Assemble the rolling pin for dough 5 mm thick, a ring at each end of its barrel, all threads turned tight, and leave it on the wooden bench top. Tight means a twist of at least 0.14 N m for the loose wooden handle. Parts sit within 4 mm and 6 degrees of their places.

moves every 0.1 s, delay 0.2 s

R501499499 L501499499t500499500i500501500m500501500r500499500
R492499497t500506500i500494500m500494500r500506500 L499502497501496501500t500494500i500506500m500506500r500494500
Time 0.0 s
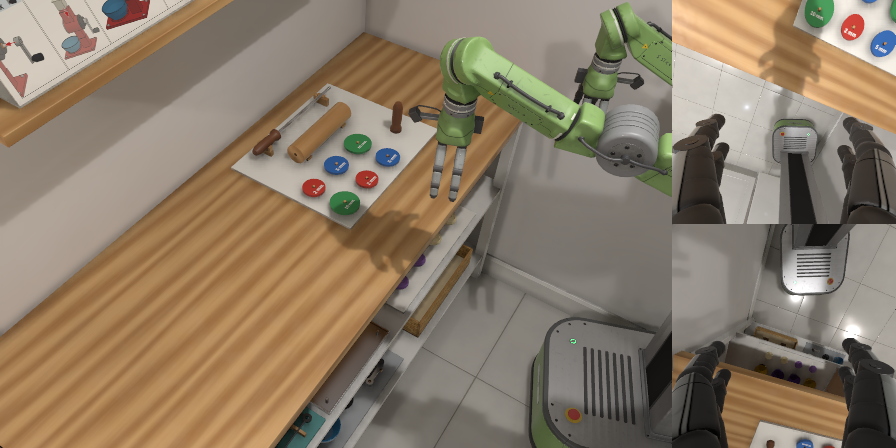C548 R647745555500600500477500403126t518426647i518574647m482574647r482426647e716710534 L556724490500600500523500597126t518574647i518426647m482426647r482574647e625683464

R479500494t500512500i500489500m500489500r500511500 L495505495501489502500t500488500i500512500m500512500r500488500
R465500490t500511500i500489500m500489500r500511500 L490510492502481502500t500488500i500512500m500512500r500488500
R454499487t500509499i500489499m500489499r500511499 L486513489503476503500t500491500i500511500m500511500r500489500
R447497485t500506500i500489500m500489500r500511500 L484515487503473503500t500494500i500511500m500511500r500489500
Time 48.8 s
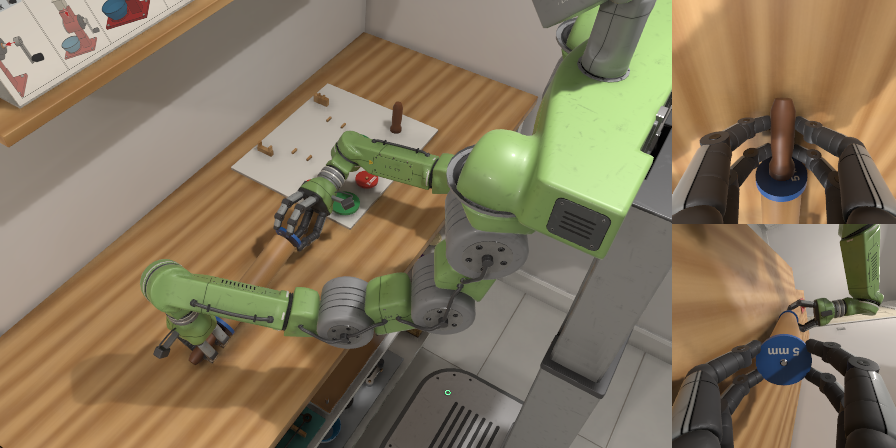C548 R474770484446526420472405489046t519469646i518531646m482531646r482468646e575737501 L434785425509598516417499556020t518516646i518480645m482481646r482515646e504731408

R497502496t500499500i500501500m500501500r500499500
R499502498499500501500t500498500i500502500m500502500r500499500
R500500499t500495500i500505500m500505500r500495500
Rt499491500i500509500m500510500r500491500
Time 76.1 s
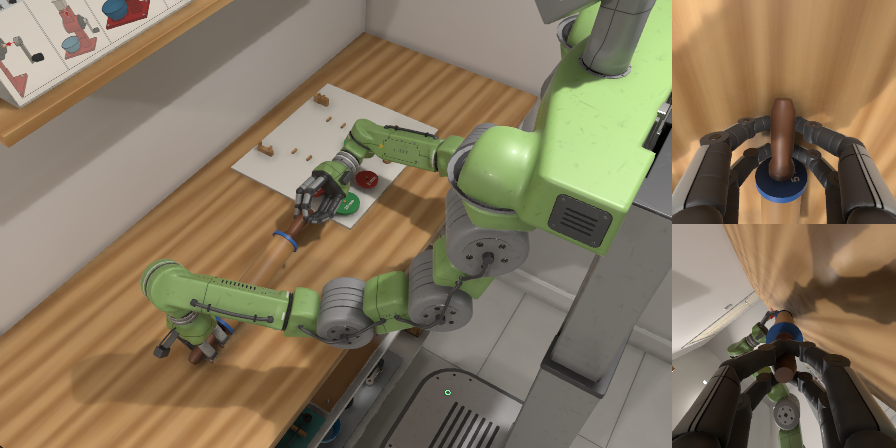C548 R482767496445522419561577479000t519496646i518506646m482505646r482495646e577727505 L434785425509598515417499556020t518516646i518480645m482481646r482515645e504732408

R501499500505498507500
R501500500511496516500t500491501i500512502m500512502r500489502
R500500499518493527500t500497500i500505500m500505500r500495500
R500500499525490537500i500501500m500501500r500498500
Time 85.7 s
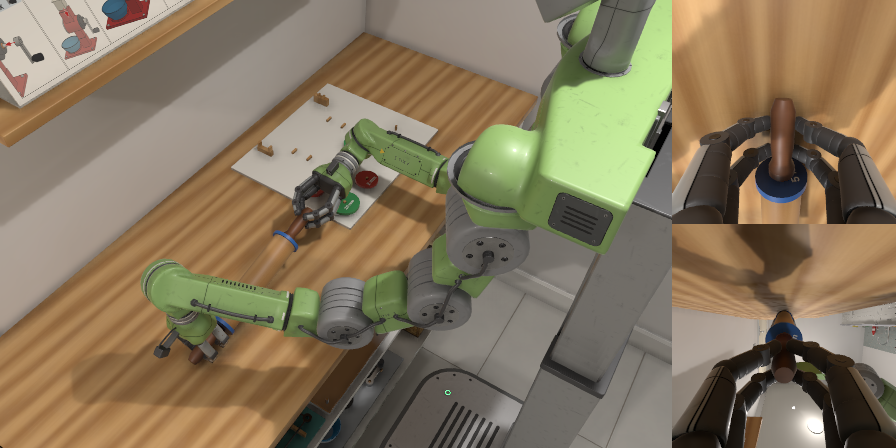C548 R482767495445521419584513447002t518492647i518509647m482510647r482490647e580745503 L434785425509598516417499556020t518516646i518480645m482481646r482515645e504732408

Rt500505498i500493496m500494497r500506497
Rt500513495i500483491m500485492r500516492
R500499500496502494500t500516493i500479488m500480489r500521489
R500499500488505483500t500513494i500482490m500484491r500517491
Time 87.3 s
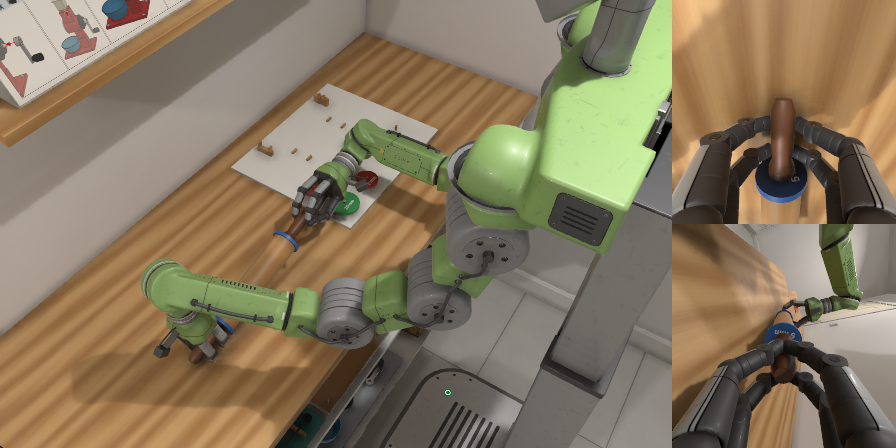C548 R482767495445521419454412508000t519494647i518505646m482506646r482495646e580742503 L434785425509598515417499556020t518516646i518480645m482481646r482515645e504732408

R500500499470512455500
R501500500469512455500
R500500500469512456500
R500500499469512455500
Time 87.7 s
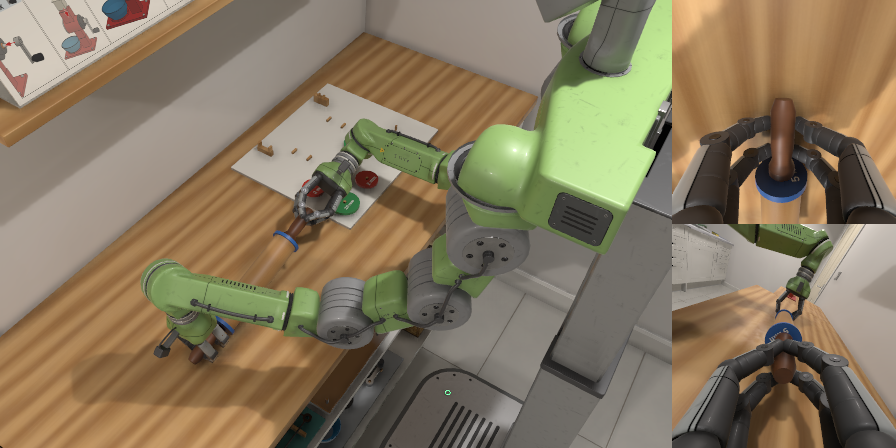C548 R482767495445522419417472549000t519494647i518505646m482506646r482495646e579739503 L434785425509598516417499556020t518516646i518480645m482481646r482515645e504732408

R500500499469511455500
R500500500470512455500
R500500500470512455500
R500500499470512455500
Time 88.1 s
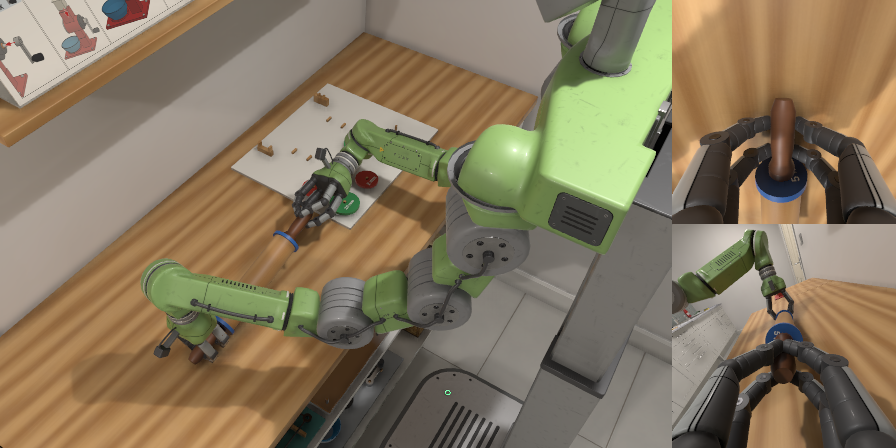C548 R482767495445522419436551557000t519494647i518505646m482506646r482495646e579736504 L434785425509598516417499556020t518516646i518480645m482481646r482515645e504732408

R500500499470512456500
R500499499470512456500
R500499499469512455500
R500500500469512455500m500488495r500511495
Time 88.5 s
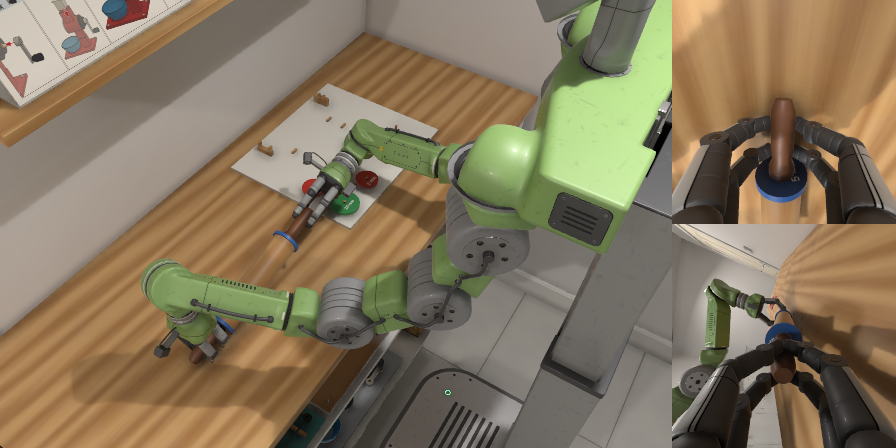C548 R482767495445522419497596528000t519494647i518505646m482506646r482495646e578733504 L434785425509598516417499556020t518516646i518480645m482481646r482515645e504732408

R500500500472511459500m500489495r500510495
R500499499477509466500
R500499499485506478500t500506497i500491496m500491496r500507497
R500500500494502491500t500495499i500504499m500503499r500495499
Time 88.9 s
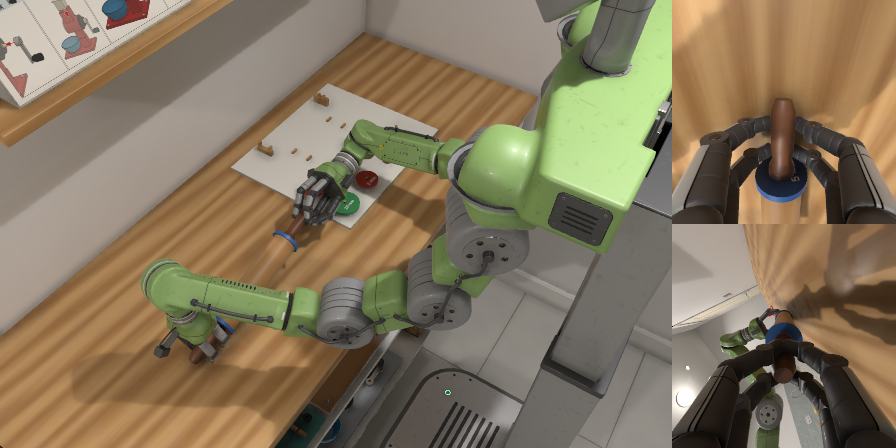C548 R482767495445521419555582485000t519494647i518505646m482507646r482495646e577729505 L434785425509598516417499556020t518516646i518480645m482482646r482515645e504732408

Rt500486500i500518500m500516500r500482501
R500500499501500501500t500481500i500523500m500521500r500477501
R500499499505498506500t499482500i500522500m500518501r500477501
R500500499510496514500t500490500i500512500r500488500
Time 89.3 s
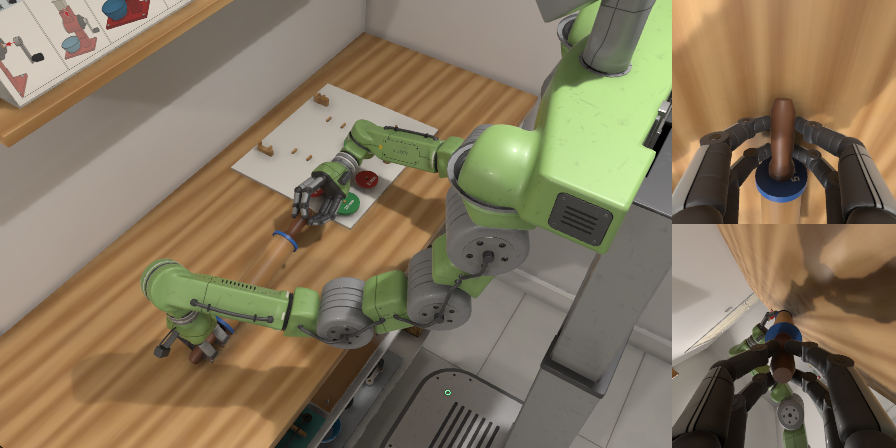C548 R482767495445521419560577479020t519482647i518517646m482518646r482482646e577728505 L434785425509598516417499556020t518516646i518480645m482481646r482515645e504732408

R500500500516494524500i500504500r500496500
R500500500522491533500
R500499499526490539500r500501500
R499500499527490540500r500501500
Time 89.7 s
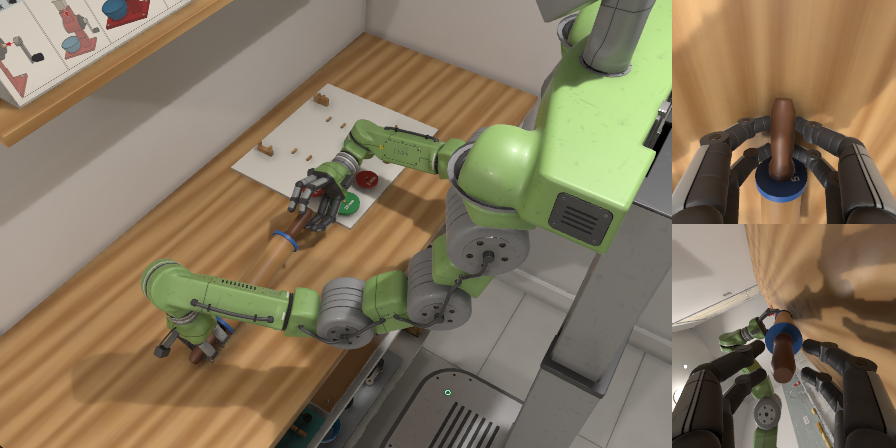C548 R482767495445521419531595504041t519472647i518528646m482527647r482471646e577730505 L434785425509598516417499556020t518516646i518480645m482482646r482515645e504732408

R500500499528490540500
R500499500528489540500
R500500499528488539500
R499500499529487539500
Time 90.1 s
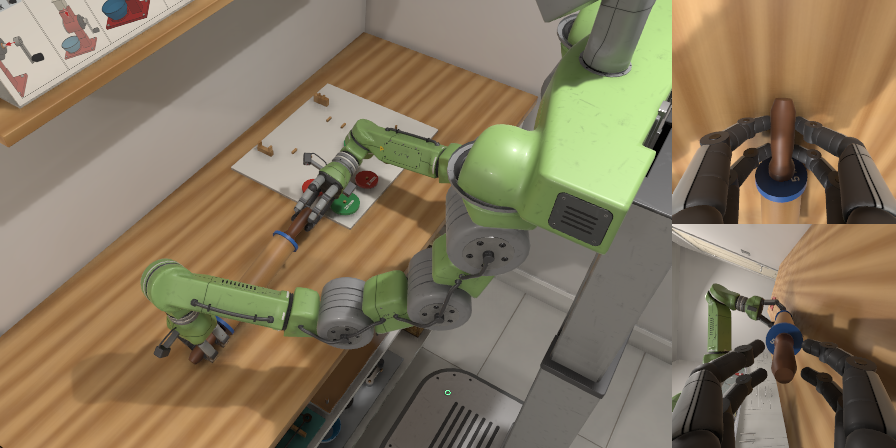C548 R482767495445522419469584544041t519472647i518528646m482528647r482472647e578734504 L434785425509598516417499556020t518516646i518480645m482482646r482515645e504732408

R498499498528487533500
R497498497526488524500
R497497496525489517500
R498497496525491515500
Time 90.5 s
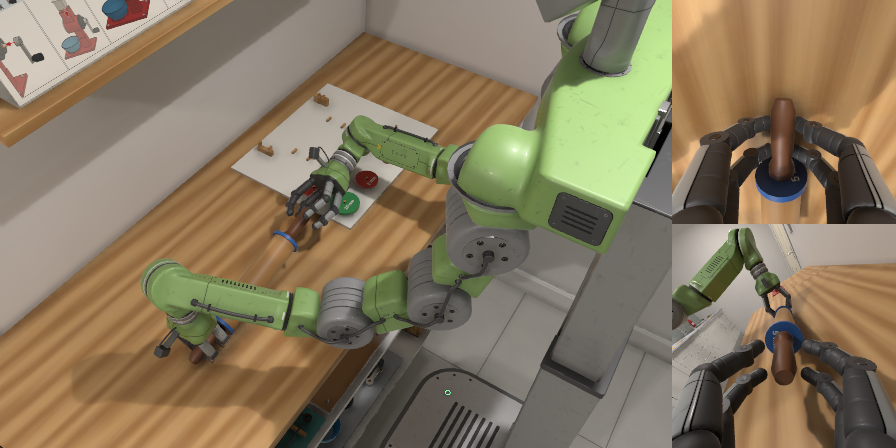C548 R482767495449529419428536559041t519472647i518528646m482528647r482472647e577736504 L434785425509598516417499556020t518516646i518480645m482481646r482515645e504732408

R499498495524493514500
R499498495524494514500
R499498495525495514500
R499500494525496515500
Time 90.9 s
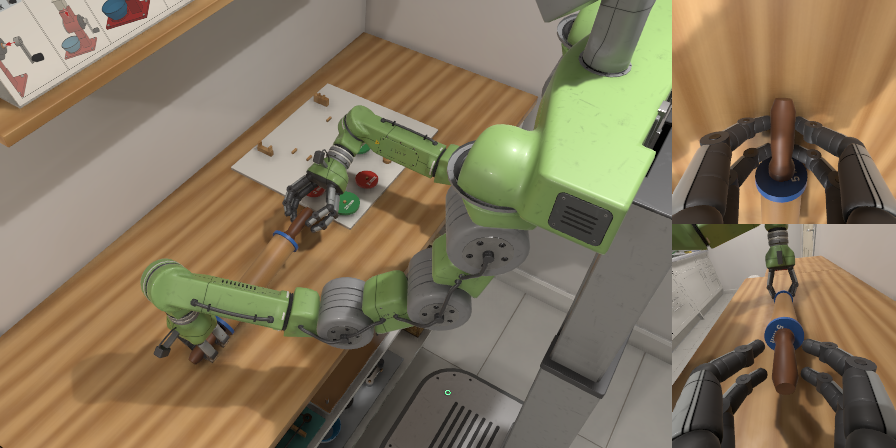C548 R481766493449547428417496556041t519472647i518528646m482528647r482472647e580736500 L434785425509598516417499556020t518516646i518480645m482482646r482515645e504732408

R499500494525497515500t500505500i500496500m500495500r500505500
R500500495524499516500
R500501495524500516500t500505500i500496500m500495500r500505500
R500502495524501517500t500505500i500496500m500495500r500505500
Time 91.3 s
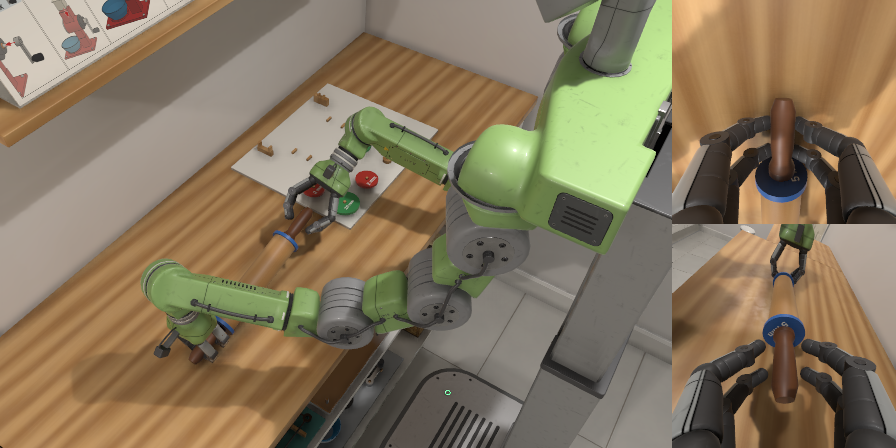C548 R480767492440558446420458543035t519475647i518526646m482525647r482475647e588740494 L434785425509598516417499556020t518516646i518480645m482481646r482515645e504732408

R500502496522501516500t500505500i500496500m500495500r500505500
R500503497519502514500t500505500i500496500m500495500r500505500
R499502498515502512500t500505500i500496500m500495500r500505500
R500501498511502510500t500505500i500496500m500495500r500505500
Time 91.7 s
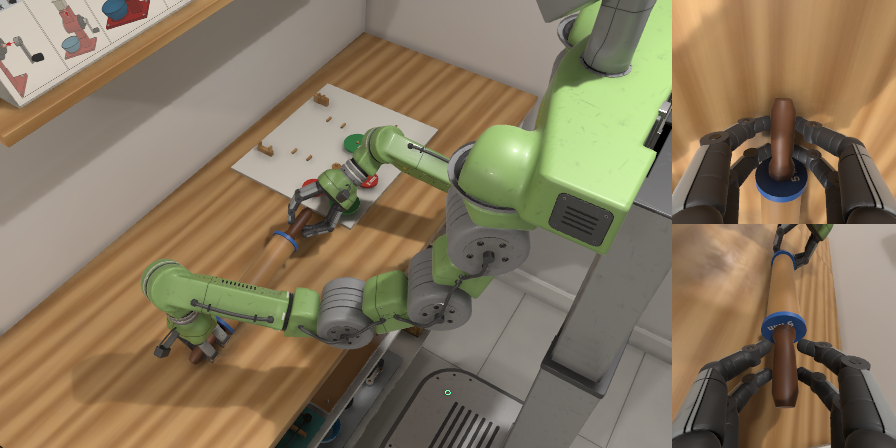C548 R480768491425557467435429525024t519481647i518521646m482519647r482480646e599744488 L434785425509598516417499556020t518516646i518480645m482482646r482515645e504732408

R500501498507501507500t500505500i500496500m500495500r500505500
Rt500505500i500496500m500495500r500505500
Rt500505500i500496500m500495500r500505500
Rt499500500i500496501m500500499r500505500
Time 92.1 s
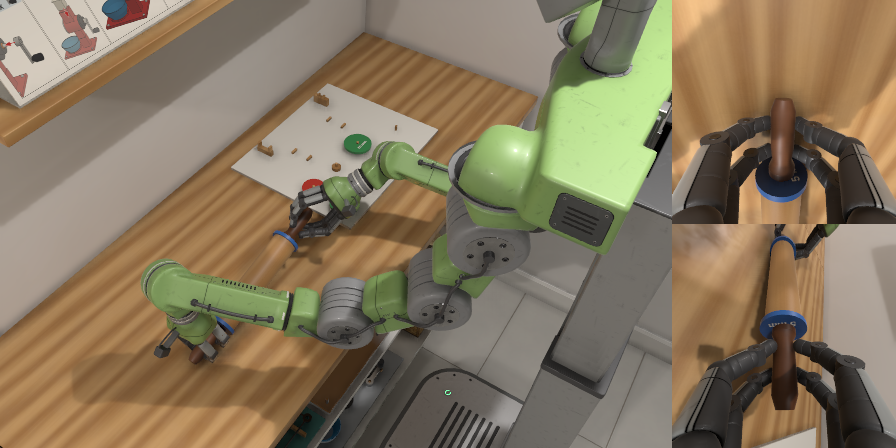C548 R479768490419552474443420517015t519486647i518517646m482514647r482486647e604745486 L434785425509598516417499556020t518516646i518480645m482482646r482515645e504732408

Ri500499501r500501500
Rt500506498i500495498m500492497r500506498
R500500499499501499500t500511496i500489495m500485495r500512495
R499500500498502496500t500514494i500484492m500481492r500517492
R499499500496502493500m500483493
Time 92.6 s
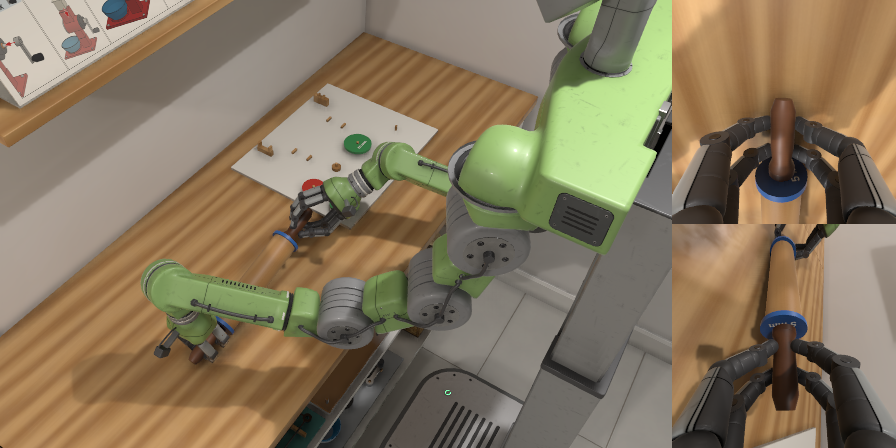C548 R479768490419553474442420518010t519488647i518514646m482513646r482489647e603745486 L434785425509598516417499556020t518516646i518480645m482481646r482515645e504732408

R499499500493503489500r500514493
R499499500490504485500i500486494
R499499501488505482500
R499498501488506481500
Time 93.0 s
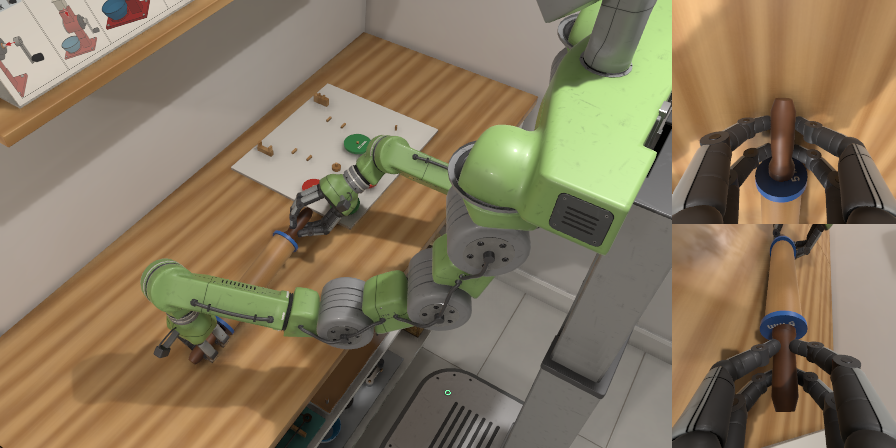C548 R479768490427562471432433528008t519489646i518514645m482511646r482490646e598743488 L434785425509598516417499556020t518516646i518481645m482482646r482515645e504732408

R499498501488506481500
R499499501488506481500
R498499501488505480500
R498499501488505480500
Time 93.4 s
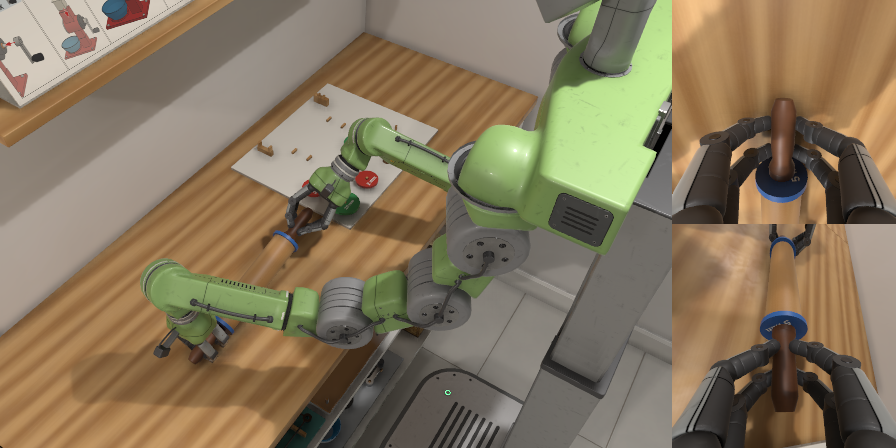C548 R479768490443573463420460544009t519489646i518513645m482511646r482490646e586738491 L434785425509598515417499556020t518517646i518481644m482482646r482515646e504732408

R499499501489505482500 Li500530486m500530485
R501498501491504486500 Lt501488494i500519491m500521489r500480489
R502498501495503491500t499509497r500514493
Lt501511505i500488506m500495505r500505505
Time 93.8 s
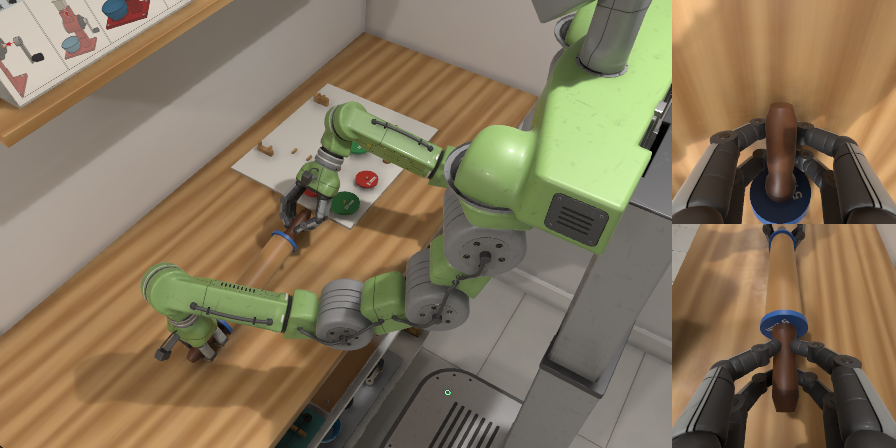C548 R478768490460578452416491554008t520490645i518514645m482511647r482490646e576731496 L434787425510598516417500556000t518505641i518494640m482494642r482504641e505733408

Lm500496505
R501499500501500499500 Lm500498504r500503504
Lm500502501r500499502
Lm500501500r500497501
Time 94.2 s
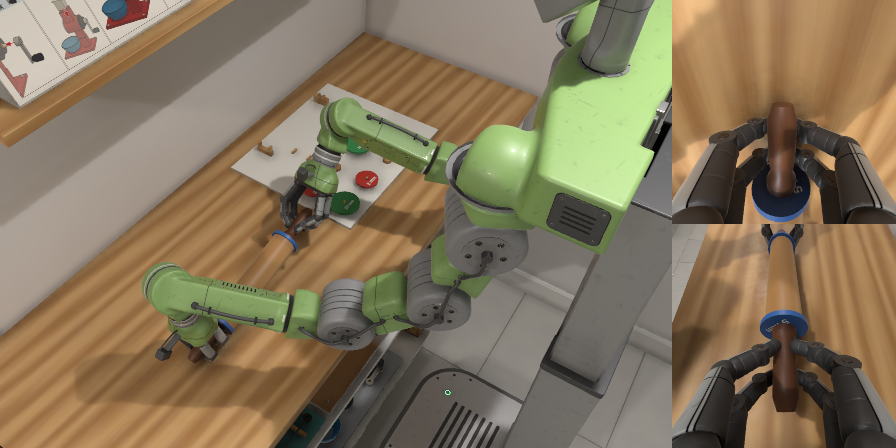C548 R479768490463578451416495555008t520490646i518514645m482511647r482490646e574730496 L434786425510598516417499556008t519511644i518488644m482490647r482509646e505733407

Lt500503502i500497502m500503499r500497500
Lt500494498i500510497m500515493r500487493
R502499501 Lt500486494i500522490m500527485r500476485
Lt500480490i500529484m500533479r500470480
Lt500483491i500523487
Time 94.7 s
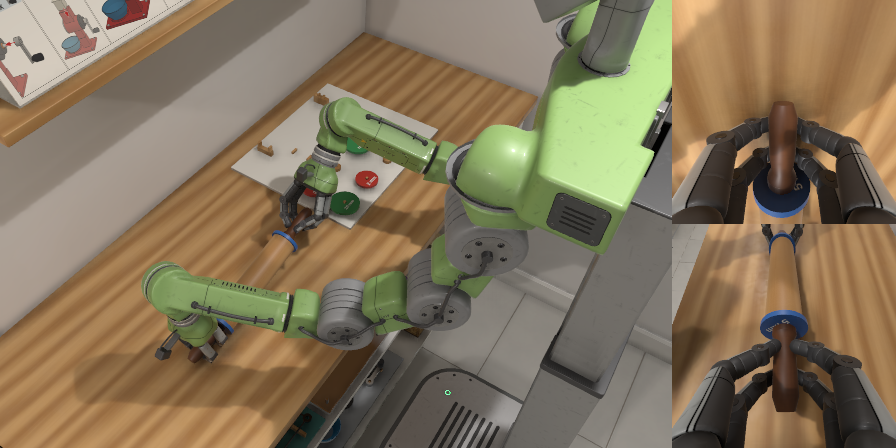C548 R479768490463578451416495555008t520490646i518514645m482511647r482490646e574730496 L434786425509598516417499556006t519511645i518489644m482493646r482505646e505733408

R502499500 Lt500485493i500521488m500531480r500471481
hold
L502498500t500509504i500491504m500501501r500500501
Lt500503502i500500501m500507497r500494498
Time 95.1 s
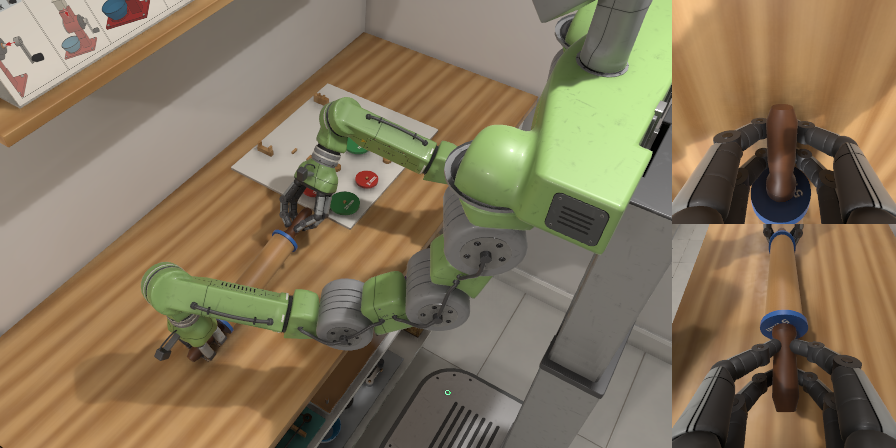C548 R479768491463578450417495555008t520490646i518514645m482511647r482490646e575730496 L434787425510598516417499556000t518506642i518495642m482495645r482505645e505733407

L501499500t500494497i500513494m500519489r500482490
Lt500484491i500526485m500531479r500470480
Lt500483491m500531479r500470480
Li500524486m500531480
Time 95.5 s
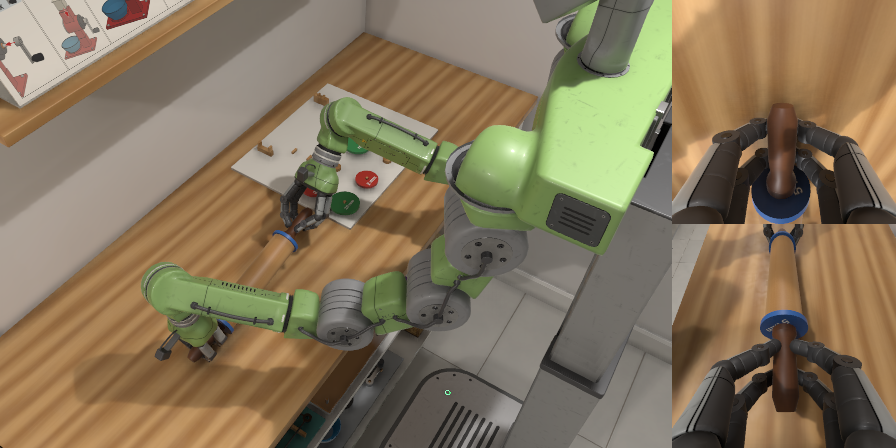C548 R479768490463578450416495555008t520490646i518514645m482511647r482490646e575730496 L434787425510598516417499556000t518508644i518494643m482495646r482505645e504733408

Lt500485492i500522486m500530480
Rt498509497i501485494m501484492r501514493 Lt500486492r500471481
L502498500i500521486m500529480r500472481
Lt500487492m500528480r500473481
Lt500488492i500520486m500527480
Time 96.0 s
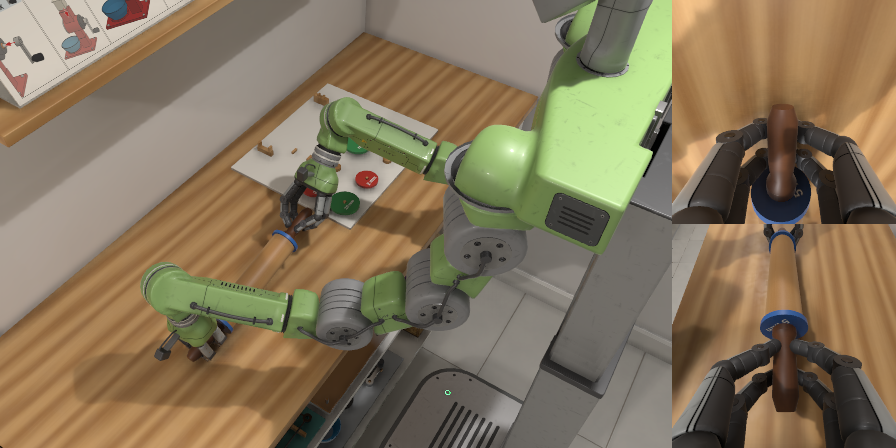C548 R479768491462578450417495555008t519490646i518514645m482511647r482490646e575730496 L434787425510598516417500556000t518506643i518496643m482495645r482505645e505733408

Li500519486r500474481
L501498500t500495496i500511493m500516489r500485489
L501499499t500506501i500496501m500498498r500503498
L502500498t500514503i500485504m500485502r500515502
Lt500520504i500480505m500479503r500520503
Ri501484494m501484492r501514493 Lt500525504i500474505m500477503r500522504
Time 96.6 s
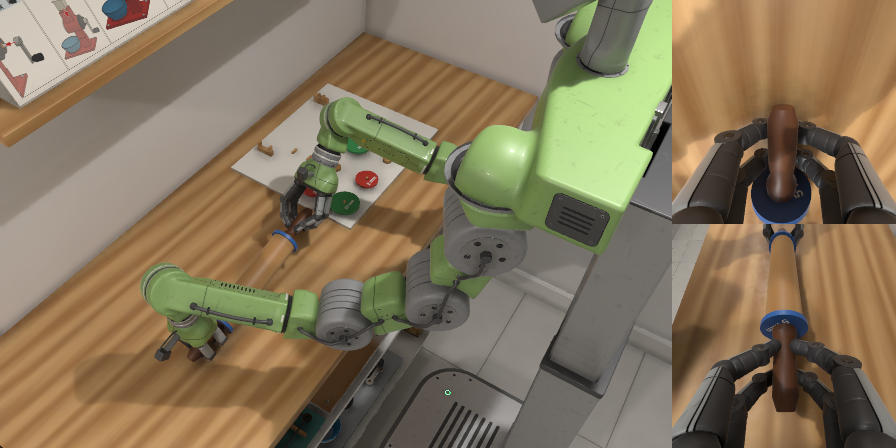C548 R479768490462578450416495555008t519490646i518514645m482511647r482490646e575730496 L434787425510598516417500556000t518509642i518495642m482494643r482507643e505733407

Ri501484493m501484492r501514492 Lt500522503i500475504r500515502
Ri501484494m501484493r501514493 Lt500516502i500478503m500493501
Ri501484494m501484493r501514493 Lt500504501i500486502m500498500r500502500
Ri501484494m501485493r501514493 Lt500497500i500495501m500501500
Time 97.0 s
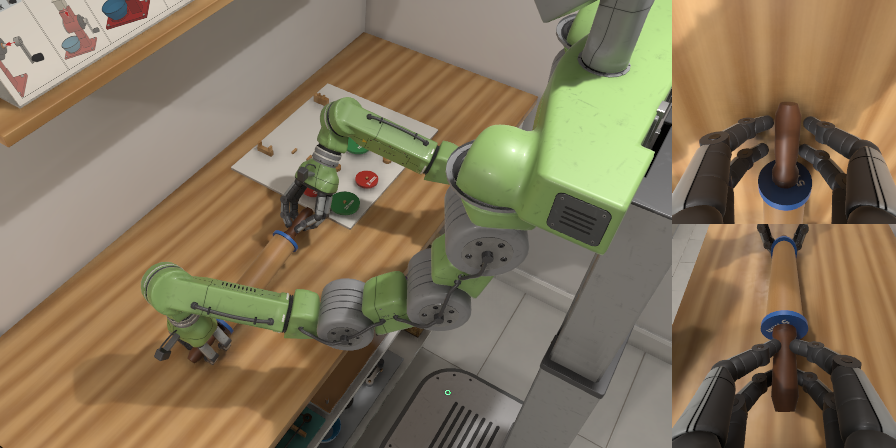C548 R479768491463579451417495555008t519490646i518514646m482511646r482490646e575730496 L434786425509598516417499556043t518535647i518476645m482471646r482528647e504733407

Ri501484493m501485492r501514493 Lt500496500i500498501m500500499
Ri501484493m501484492r501514493 Lt500493498i500510498m500511497r500489497
Ri501484493m501484492r501514493 Lt500484496i500522493m500524492r500476492
Ri501484493m501485493r501514493 Lt500476492i500534486m500534486r500466485
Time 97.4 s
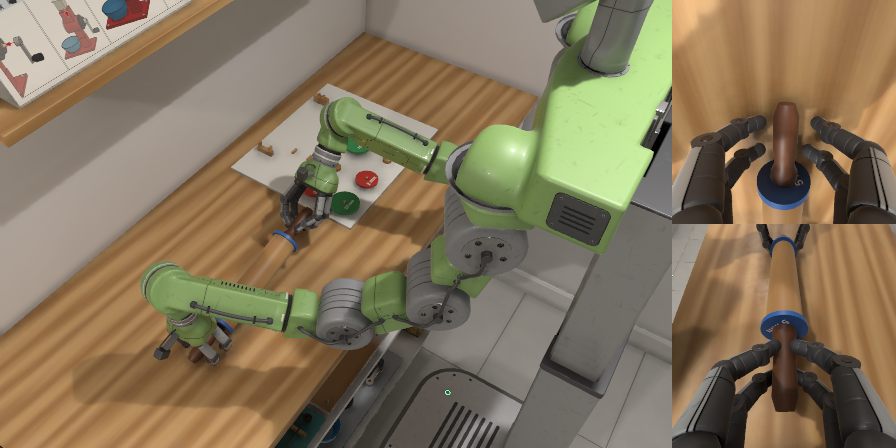C548 R479768491463579451417495555008t519490646i518514646m482511646r482490646e575730496 L434786425509598515417499556047t518536647i518473646m482471646r482529647e504733407

Ri501484493m502485493r501514493 Lt500478493i500528488m500527488r500472488
Ri502485494m502485493r502514493 Lt500504504i500486505m500486505r500509503
Ri502485494m502484492r502515492 Lt500513507i500472510m500474510r500522508
Ri502485494m502484492r502515492 Lt500518508i500466509m500478508r500519506
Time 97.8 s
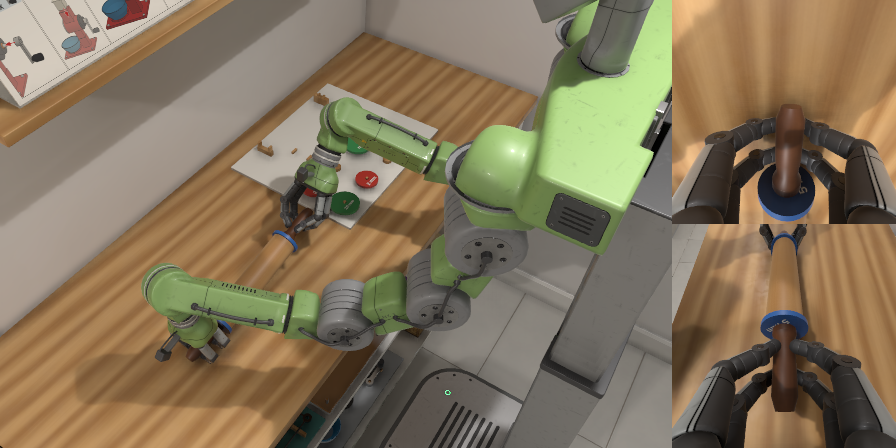C548 R479768491462578450417495555008t519490646i518514646m482511647r482490646e575730496 L434787425510598516417500556000t518514640i518499637m482496638r482507640e505733407

Ri502484493m502484492r502514493 L503501500t500514505i500474504m500490502r500509502
Ri502484493m502485492r502514493 Lt500510503i500480503m500498500r500501500
Ri502484493m502485492r502514493
Ri502484493m502485492r502514493 L502504500m500501500
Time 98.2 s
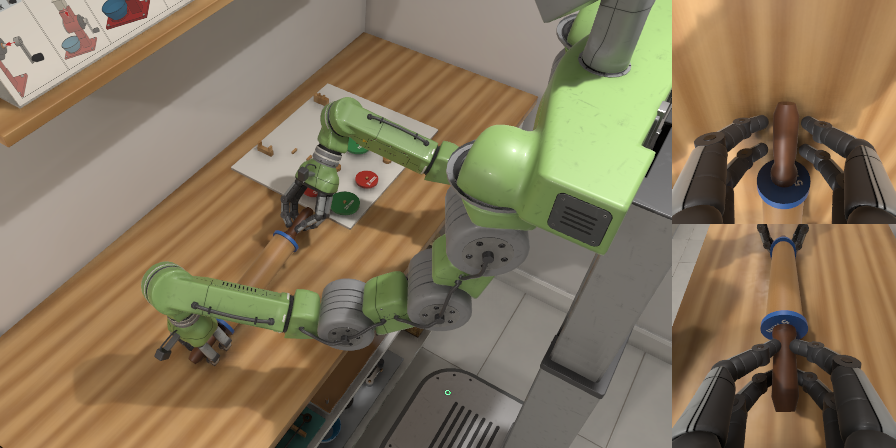C548 R479768491462578451417495555008t519490646i518514646m482511646r482490646e575730496 L434786425509598516417499556044t518529648i518469647m482473647r482527647e505733407

Ri502484493m502484493r502514493 L503504500500500499500t501503500i500493501
Ri502484493m502484493r502514493 Lt501501499i500495501
Ri502484493m502484493r502514493 L503503500t501500499i500497501
Ri502484493m502484492r502514493 L503502500t500498499i500499501
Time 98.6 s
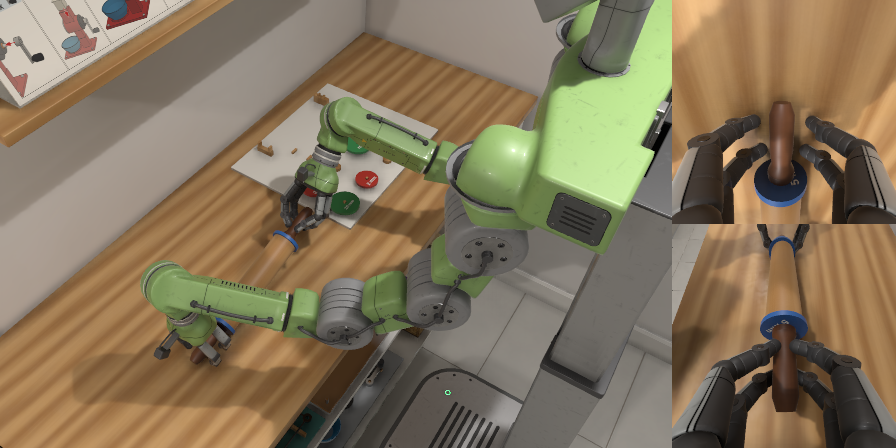C548 R479768491463579451416495555008t519490646i518514646m482511646r482490646e575730496 L434786425509598515417499556051t518532649i518465647m482473647r482527647e504732408

Ri502484493m502484492r502514493 L503500500t500496499i500500501
Ri502484493m502484492r502514493 L502499500t499496499i500501501
Ri502484493m502484492r502514493 L502498500i500502500
Ri502484493m502484492r502514493 L502497500t500498500i500504500
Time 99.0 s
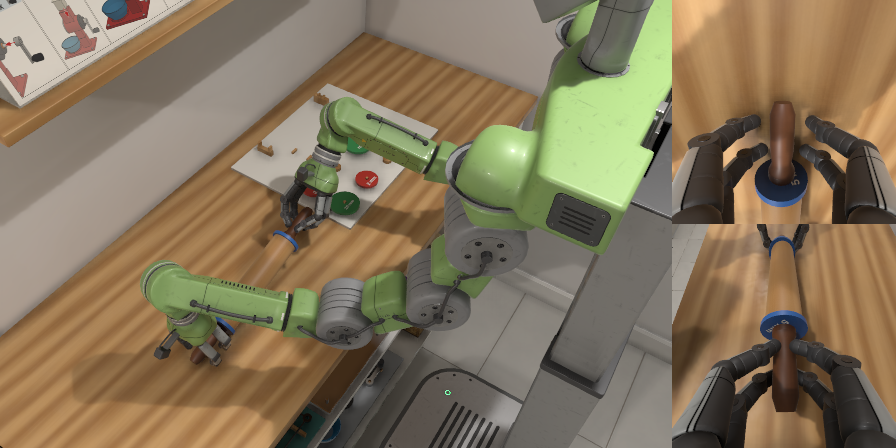C548 R479768491463579451416495555008t519490646i518514646m482511646r482490646e575730496 L434786425510598515417500556047t519530647i518466648m482473647r482527647e504732408

Ri502484493m502484492r502514493 L502496500t500499500i500505499
Ri502484493m502484492r502514493 L501496500i500505499
Ri502484493m502485492r502514493 Li500504499
Ri502484493m502485493r502514493
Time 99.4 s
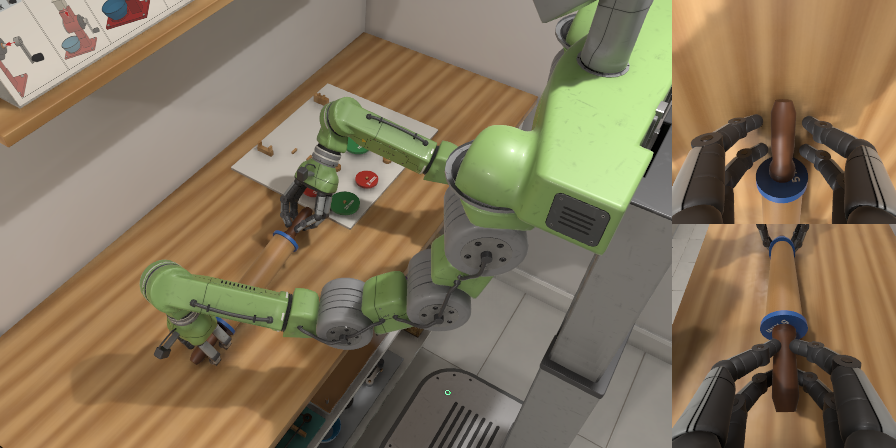C548 R479768491463579451416495555008t519490646i518514646m482511646r482490646e575730496 L434785425510598516417500556041t518527647i518470648m482473647r482527647e504732407

Ri502484493m502485493r502514493
Ri502484493m502485493r502514493
Ri502484493m502485493r502514493
Rt498509496i502484493m502485493r502513493
Ri502484493m502485493r502513493 L502499500
Ri502484493m502485493r502513494 L502499501
Ri502484493m502485493r502513494
Ri502484493m502485493r502513494
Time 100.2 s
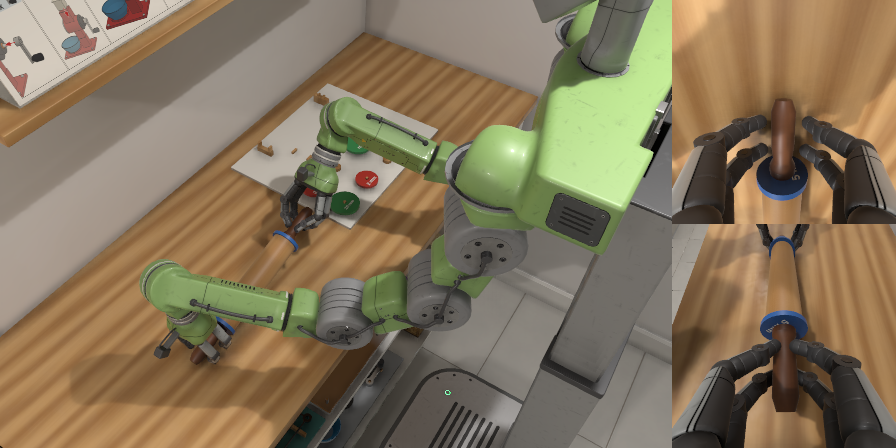C548 R479768491463579451416495555008t519490646i518514645m482511646r482490646e575730496 L434784425510598516417500556038t518527647i518473647m482473647r482527647e504732407

Ri502484493m502485493r502513494
Ri502484493m502485493r502513494
Ri502484493m502485493r502513494 Lt500494500i500506500m500505500r500495500
Ri502484493m502485493r502513494
Ri502484493m502485493r502513494 Lt500494500i500506500m500506500r500495500
Ri502484493m502485493r502513494 Lt500494500i500506500m500506500r500495500
Ri502484493m502485493r502513494 Lt500494500i500506500m500506500r500495500
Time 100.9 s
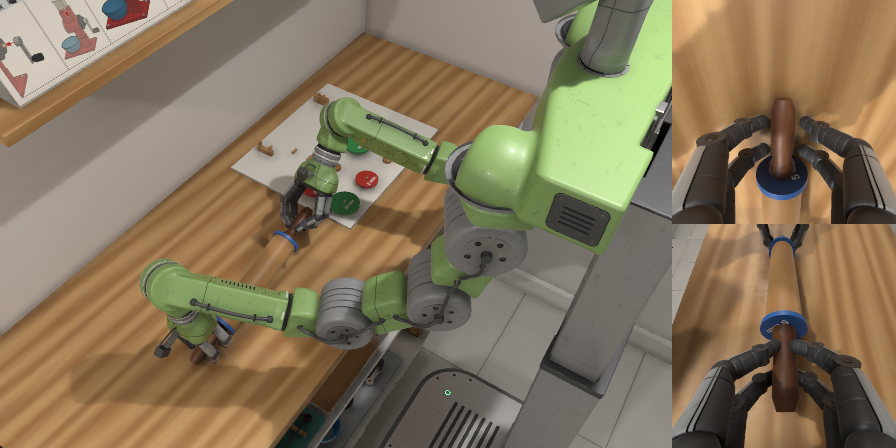C548 R479768491463579451416495555008t519490646i518514645m482511646r482490646e575730496 L434784425510598516417500556029t518522647i518477647m482477647r482523647e504732408

Ri502484493m502485493r502513494 Lt500494500i500501500m500506500r500495500
Ri502484493m502485493r502513494 Lt500500499i500500499m500501499r500495500
Ri502484493m502485493r502513494 Lr500498500
Ri502484493m502485493r502513494 Lt500489495i500517494m500515494r500488495
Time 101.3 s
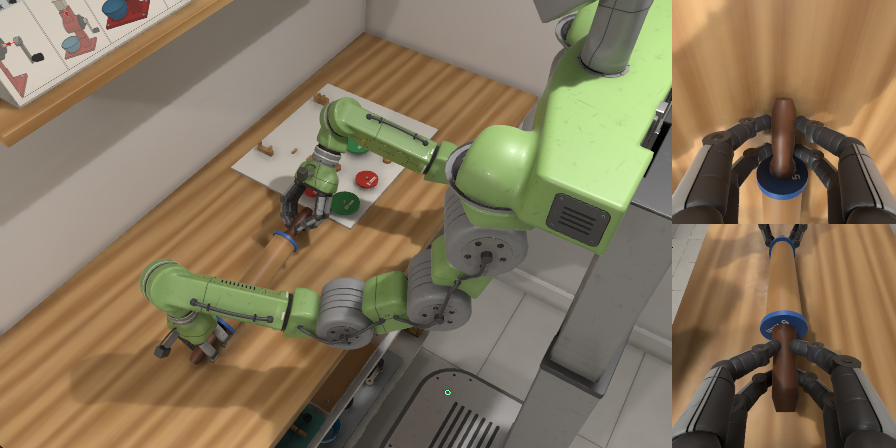C548 R479768491463579451416495555008t519490646i518514645m482511646r482490646e575730496 L434784425510598516417500556024t518518648i518479648m482480648r482518647e504732408

Ri502484493m502485493r502513494 Lt500479492i500529488m500528488r500476488
Ri502484493m502485493r502513494 Lt500473488i500537482m500536482r500467482
Ri502484493m502485493r502513494 Li500535482
Ri502484493m502485493r502513494 Lt500475488
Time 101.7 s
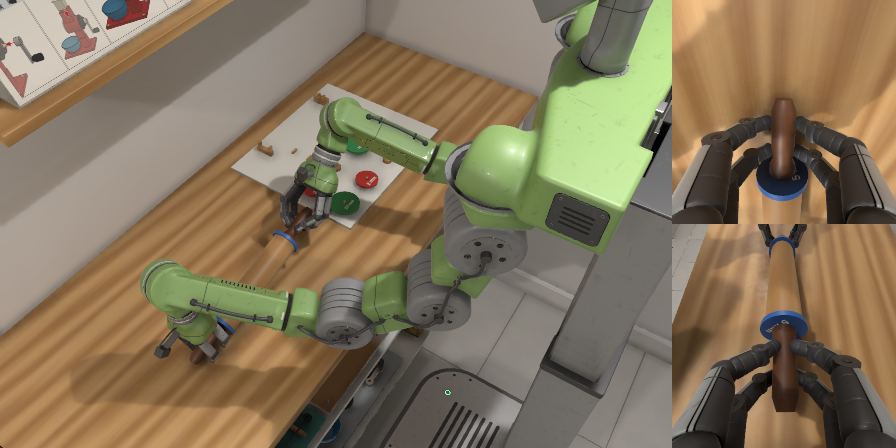C548 R479768491463579451416495555008t519490646i518514645m482511646r482490646e575730496 L434785425510598515417500556020t518517646i518481646m482482646r482516646e505732408

Ri502484493m502485493r502513494
Ri502484493m503485493r503513494
Ri502484493m503485493r503513494
Ri502484493m503485493r503513494
Ri503484493m503485493r503513494
Ri503484493m503485493r503513494
Ri503484493m503485493r503513494
Ri503484493m503485493r503513494
Ri503484493m503485493r503513494
Ri503484493m503485493r503513494
Ri503484493m503485493r503513494 L502497500
Ri503484493m503485493r503513494
Ri503484493m503485493r503513494
Ri503484493m503485493r503513494 L501497500
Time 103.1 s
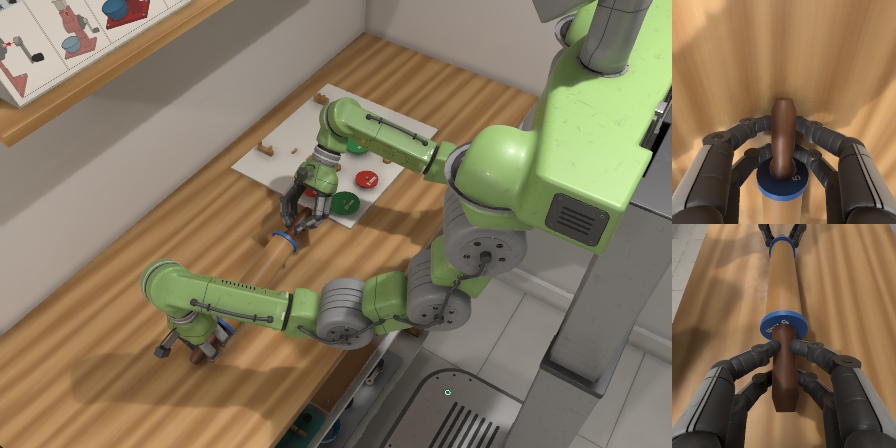C548 R479768491463579451416495555008t519490646i518514645m482511646r482490646e575730496 L434785425510598515417500556020t519517646i518481646m482483646r482516646e505732408

Ri503484493m503485493r503513494
Ri503484493m503485493r503513494
R502499500500501499500i503483493m503485493r503514494
R501499500498501495500i503483493m503485493r503514494
R501499500496502492500i503484493m503485493r503513494
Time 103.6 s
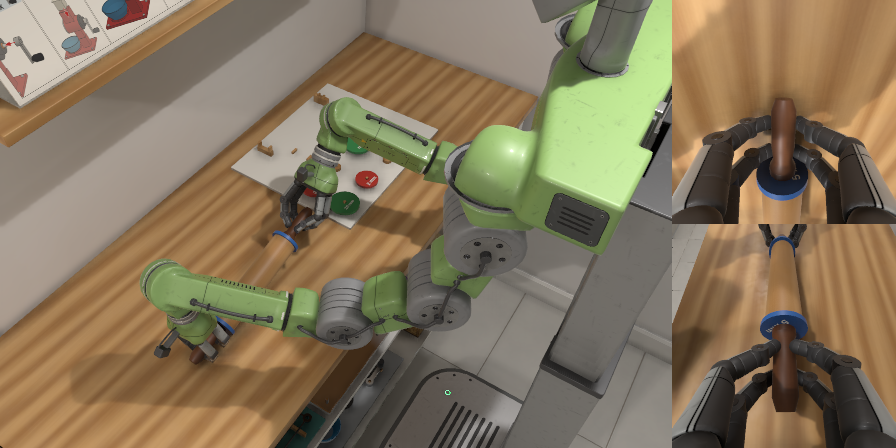C548 R479768491463579451417495555008t519490646i518514645m482511646r482490646e575730496 L434784425510598515417500556020t519517646i518481646m482483646r482516646e505732408

R500499501494503488500i503484493m503485493r503514493
R500500501492504486500i503484493m503485493r503514493
R500499501491504485500i503485493m503485493r503514493
R501499501491504485500i503485494m503485493r503513493 Li500533484m500533483r500468482
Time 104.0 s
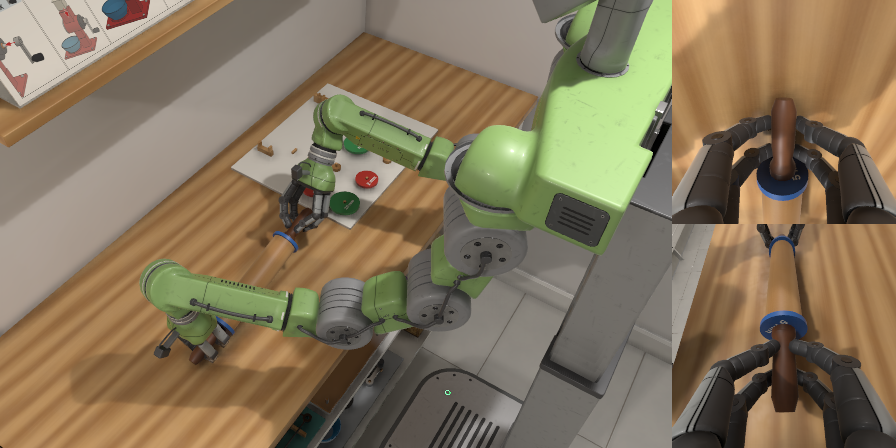C548 R479768491471578445419511557009t519488646i518513645m482511646r482490646e568726499 L434785425510598515417500556020t519517646i518481646m482483646r482516646e504732408

R501499501493503487500i503485494m503485493r503514493
R502499500495502490500i503486494m503485493r503513493
R502499500498502494500i503486494m503486493r503513493 L502497500
Ri503486495m503486494r503513493
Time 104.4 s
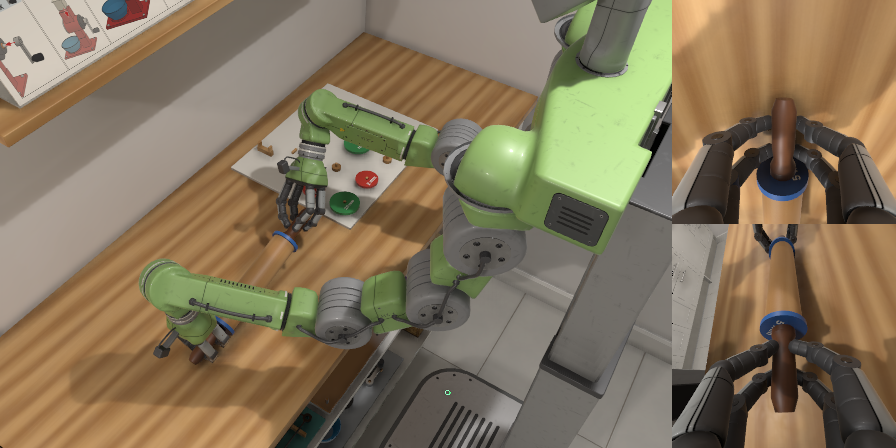C548 R478768491483575436426533558010t518487647i518513645m482511646r482490646e561720503 L434785425511598515417501556020t519517646i518482646m482483646r482516646e504732408

Ri503486495m503486494r503513493
Ri503487495m503486494r503513493
Ri502487495m503486494r503513493
Ri502487495m502486494r502513493
